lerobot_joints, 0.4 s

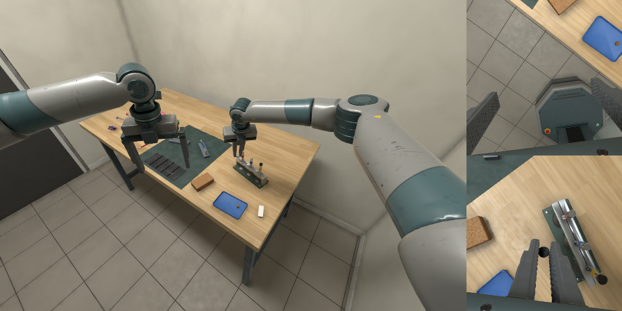R joints 88 23 -103 76 -101 68 -123, 771 -137 170, 25 0 -97, 0 -100 0, 15. L joints 93 32 -84 105 94 -96 73, 583 130 321, 0 0 -100, 0 -100 0, 128. Torso joints 809. Camera 140 -13 741, 73 -12 -67, -16 -99 0
{"right_j1.pos": 87.8, "right_j2.pos": 23.1, "right_j3.pos": -102.6, "right_j4.pos": 75.9, "right_j5.pos": -101.4, "right_j6.pos": 67.9, "right_j7.pos": -123.1, "right_grip.pos": 12, "left_j1.pos": 92.6, "left_j2.pos": 32.3, "left_j3.pos": -84.5, "left_j4.pos": 105.3, "left_j5.pos": 93.8, "left_j6.pos": -96.1, "left_j7.pos": 73.3, "left_grip.pos": 100, "t1.pos": 809.0}

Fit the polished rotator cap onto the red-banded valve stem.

{"right_j1.pos": 86.6, "right_j2.pos": 20.4, "right_j3.pos": -100.9, "right_j4.pos": 60.9, "right_j5.pos": -97.9, "right_j6.pos": 66.6, "right_j7.pos": -136.1, "right_grip.pos": 0, "left_j1.pos": 92.6, "left_j2.pos": 32.3, "left_j3.pos": -84.5, "left_j4.pos": 105.3, "left_j5.pos": 93.9, "left_j6.pos": -96.1, "left_j7.pos": 73.4, "left_grip.pos": 100, "t1.pos": 809.0}
